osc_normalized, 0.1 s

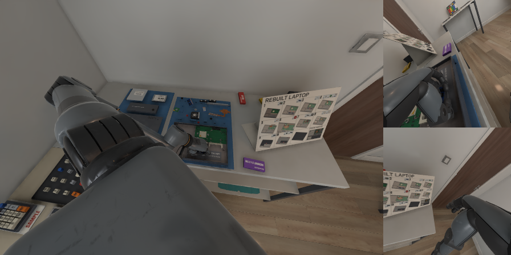R 581 -241 430, 0 0 -100, 100 0 0, 96, tips 17 -13 122, 29 106 123, 6 107 125, -18 107 121. L 320 229 17, 2 -3 -100, -81 58 -4, 6, tips 18 -30 107, 25 -63 109, 6 -43 75, -13 -40 67. Base. Head 48 55. Camera 99 54 662, 39 43 -82, 74 -68 0

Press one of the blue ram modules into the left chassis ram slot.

[0.000, 0.000, 0.000, 0.000, 0.000, 0.000, -1.00, 0.000, 0.000, 0.000, 0.000, 0.000, 0.000, 0.000, 0.000, 0.000, 0.000, 0.000, 0.000, 0.000, 0.000, 0.000, 0.000, 0.000, 0.000, 0.85, 0.000, 0.000, 0.000, 0.000, 0.000, 0.000, 0.000, 0.000, 0.000, 0.000, 0.000, 0.000, 0.000, 0.000, 0.000, 0.000, 0.000]
